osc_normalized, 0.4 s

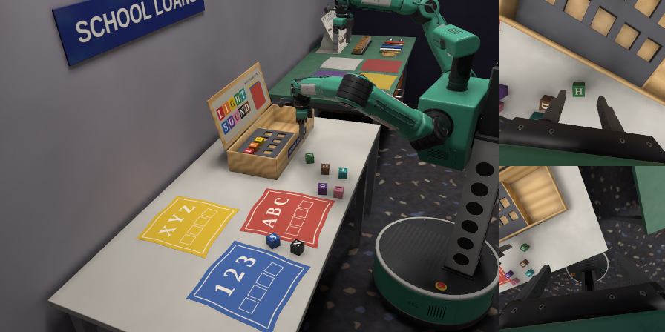R 577 -31 432, 0 0 -100, 0 -100 0, 110. L 560 346 144, 0 0 -100, 50 -86 0, 54. Base. Camera -289 1719 961, 55 -65 -52, -79 -61 -7

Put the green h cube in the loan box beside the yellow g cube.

[-0.002, -0.001, 0.001, 0.000, 0.000, 0.000, -1.00, -0.158, -0.058, -0.310, 0.000, -0.001, 0.055, 0.02, 0.000, 0.000, 0.000]
